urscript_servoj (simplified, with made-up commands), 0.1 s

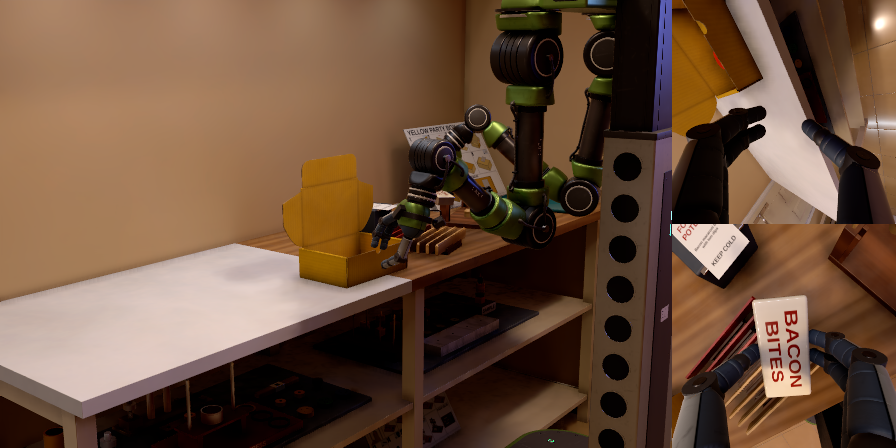R joints -19 2 129 16 -87 137, 498 -70 139, 31 -10 -95, -47 -88 -6, 48, tips 0 -33 145, 12 33 147, -12 33 146. L joints 76 -9 137 -1 -109 -99, 246 520 117, 64 0 -77, -66 50 -56, 39, tips 0 29 146, 12 -28 146, -12 -28 147. Torso joints 579. Base. Camera -825 1950 563, 63 -75 -21, -77 -64 -1
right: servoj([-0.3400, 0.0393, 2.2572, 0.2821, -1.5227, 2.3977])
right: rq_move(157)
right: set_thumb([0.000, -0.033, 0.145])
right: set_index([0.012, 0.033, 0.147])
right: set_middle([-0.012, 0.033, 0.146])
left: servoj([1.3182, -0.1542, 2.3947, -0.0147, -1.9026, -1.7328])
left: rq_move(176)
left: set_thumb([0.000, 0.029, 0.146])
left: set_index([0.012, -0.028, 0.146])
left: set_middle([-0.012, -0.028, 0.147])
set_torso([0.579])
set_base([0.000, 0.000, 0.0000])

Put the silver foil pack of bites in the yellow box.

right: servoj([-0.5000, 0.0723, 2.2154, 0.2762, -1.5310, 2.4117])
right: rq_move(187)
right: set_thumb([0.000, -0.022, 0.143])
right: set_index([0.012, 0.025, 0.144])
right: set_middle([-0.012, 0.024, 0.145])
set_base([0.000, 0.000, 0.0001])
